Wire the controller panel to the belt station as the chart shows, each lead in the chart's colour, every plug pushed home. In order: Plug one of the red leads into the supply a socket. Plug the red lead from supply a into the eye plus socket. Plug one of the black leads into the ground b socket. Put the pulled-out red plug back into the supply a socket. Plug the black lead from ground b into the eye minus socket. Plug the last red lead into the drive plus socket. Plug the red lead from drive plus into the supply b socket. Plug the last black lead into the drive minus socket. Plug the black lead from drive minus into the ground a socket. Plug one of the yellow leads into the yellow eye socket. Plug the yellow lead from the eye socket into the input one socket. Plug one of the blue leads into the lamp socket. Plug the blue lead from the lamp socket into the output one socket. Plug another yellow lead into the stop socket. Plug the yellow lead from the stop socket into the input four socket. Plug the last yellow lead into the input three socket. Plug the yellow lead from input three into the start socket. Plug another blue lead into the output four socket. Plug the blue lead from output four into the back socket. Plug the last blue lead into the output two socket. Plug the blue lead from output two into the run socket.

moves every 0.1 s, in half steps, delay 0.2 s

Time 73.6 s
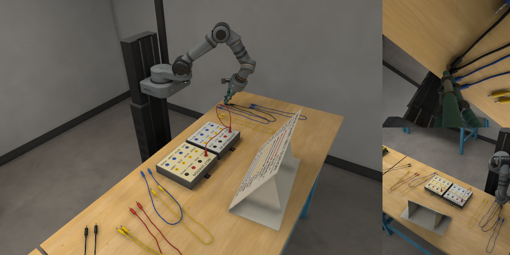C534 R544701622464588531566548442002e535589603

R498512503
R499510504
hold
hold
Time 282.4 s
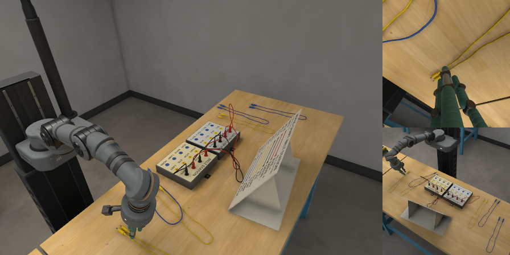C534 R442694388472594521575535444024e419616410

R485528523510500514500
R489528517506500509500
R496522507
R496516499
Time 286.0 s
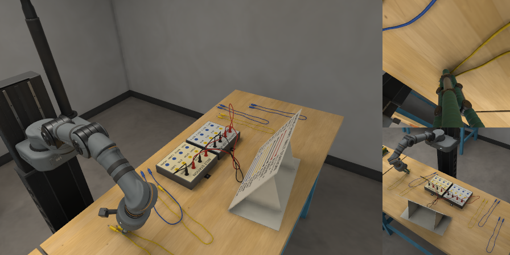C534 R431702396462588528569547446009e418615411

hold
hold
hold
R502494504
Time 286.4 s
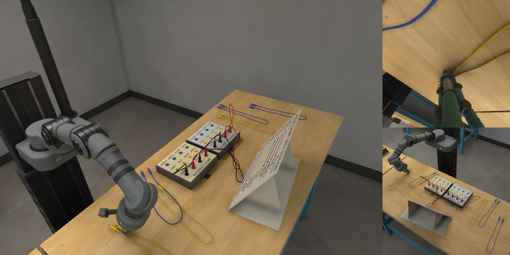C534 R431703396462588529569548446008e418615411

R506488509
R512484518
R518486524
R516496523
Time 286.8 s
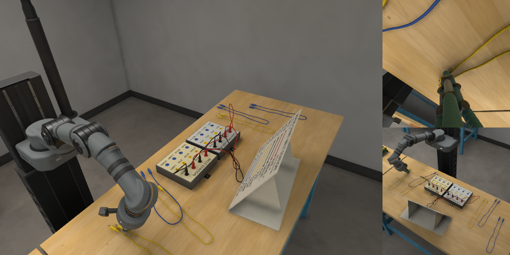C534 R431701397462588529569548446002e418614411

R512508518
R508514510
R503512502
R502508501
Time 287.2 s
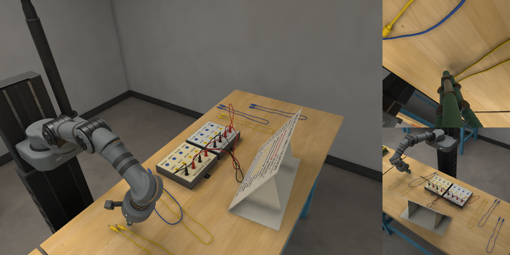C534 R435700401462588529569548446002e421613414

hold
R500500500
hold
R500500500500500500522
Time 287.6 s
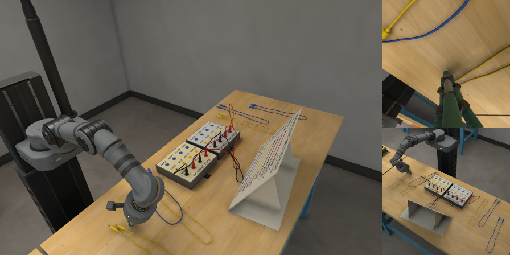C534 R435702402462588529569548446002e421614415

R500500500
hold
hold
hold
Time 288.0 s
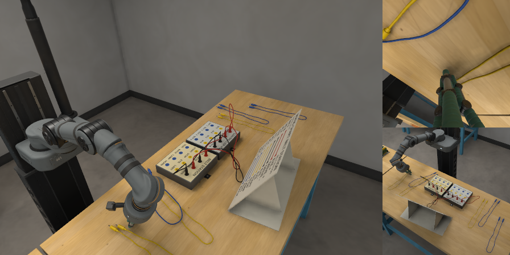C534 R435702402462588529569548446017e421614415

hold
R500498500
R495494504
R491488506
R500480500498500496500
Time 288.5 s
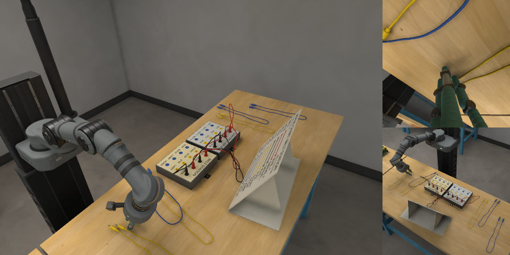C534 R435702402462588529569548446024e421614415

R511474490495500492500
R527474477492500490500
R539476470492500487500
R536480474492500490500
